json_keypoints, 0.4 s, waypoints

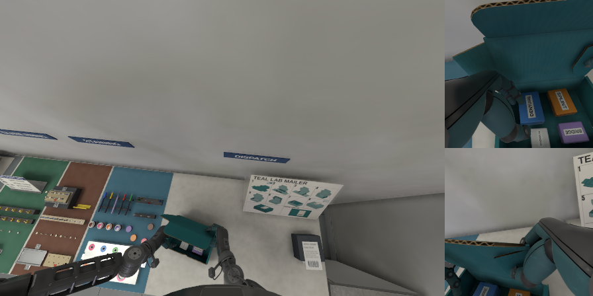R 154 68 150, 21 68 -70, 95 -32 -3, 2, tips 14 30 123, 23 47 124, 6 48 123, -10 43 56. L 120 227 104, -26 -40 -88, -97 11 23, 44, tips 15 -21 124, 24 -73 125, 6 -86 127, -10 -40 66. Base. Head 0 66. Camera 219 0 966, 41 0 -91, 0 -100 0
{"right": {"points": [128.8, -13.3, 234.7, 143.5, 71.9, 150.8, 164.4, 64.9, 150.2], "thumb": [14.3, 30.3, 122.9], "index": [23.0, 46.5, 124.0], "middle": [5.7, 48.3, 123.1], "ring": [-9.8, 42.7, 56.1]}, "left": {"points": [151.1, 275.0, 209.9, 89.3, 230.5, 111.8, 151.1, 223.7, 96.8], "thumb": [14.8, -20.5, 124.2], "index": [24.0, -73.2, 125.4], "middle": [6.2, -85.8, 127.4], "ring": [-10.1, -40.4, 66.1]}, "base": [0.0, 0.0, 0.000], "head": [0.000, 1.151]}

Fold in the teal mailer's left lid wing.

{"right": {"points": [131.2, -12.9, 227.2, 146.5, 71.6, 142.8, 165.4, 65.2, 142.2], "thumb": [19.2, 61.4, 108.9], "index": [18.5, 33.3, 117.0], "middle": [4.7, 35.6, 115.5], "ring": [-9.8, 41.9, 56.6]}, "left": {"points": [154.2, 346.4, 227.7, 109.9, 290.9, 126.2, 170.6, 283.3, 122.4], "thumb": [14.8, -18.9, 124.2], "index": [23.9, -74.4, 125.3], "middle": [6.2, -75.2, 125.1], "ring": [-10.0, -40.4, 65.3]}, "base": [0.0, 0.6, 0.000]}
